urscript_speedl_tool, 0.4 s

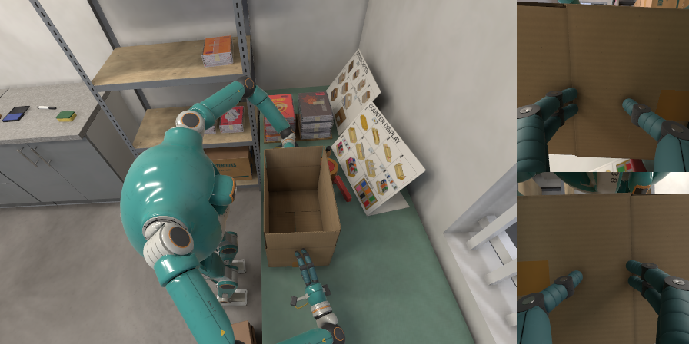R 69 879 325, -28 -4 96, -1 -100 -4, 58, tips 0 -36 145, 12 38 146, -12 42 147. L 69 877 711, 1 -1 -100, 1 100 -1, 59, tips 0 35 145, 12 -41 147, -12 -41 146. Base. Camera 1015, -7 78 63, 100 9 0

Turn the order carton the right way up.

speedl(in_tool([0.008, 0.004, -0.027, 0.00, 0.00, 0.00]), a=5) # right
rq_move(46) # right
set_thumb([0.000, -0.078, -0.005]) # right
set_index([0.000, 0.052, 0.000]) # right
set_middle([0.000, 0.059, -0.001]) # right
speedl(in_tool([0.002, -0.014, -0.016, -0.04, 0.01, 0.05]), a=5) # left
rq_move(0) # left
set_thumb([0.000, 0.118, -0.020]) # left
set_index([0.000, -0.108, -0.010]) # left
set_middle([0.000, -0.111, -0.015]) # left
set_base([0.000, 0.000, 0.000])
